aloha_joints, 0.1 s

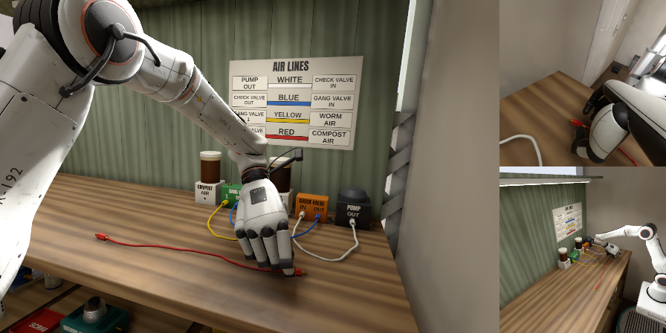R joints 9 25 93 -67 113 134, 516 -234 19, 9 -35 -93, -97 -24 0, 18, tips 24 39 154, 24 94 157, 9 62 106, -14 57 94, -30 56 84. Torso joints 376. Base. Camera 6 -312 329, 93 32 -19, 34 -94 4
[0.165, 0.431, 1.623, -1.173, 1.968, 2.333, 0.13, 0.024, 0.039, 0.154, 0.024, 0.094, 0.157, 0.009, 0.062, 0.106, -0.014, 0.057, 0.094, -0.030, 0.056, 0.084, 0.376, 0.000, 0.000, 0.000]

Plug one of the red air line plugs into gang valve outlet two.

[0.172, 0.450, 1.621, -1.162, 1.949, 2.352, 0.13, 0.024, 0.039, 0.154, 0.024, 0.094, 0.157, 0.009, 0.062, 0.105, -0.014, 0.057, 0.094, -0.030, 0.055, 0.084, 0.376, 0.000, 0.000, 0.000]
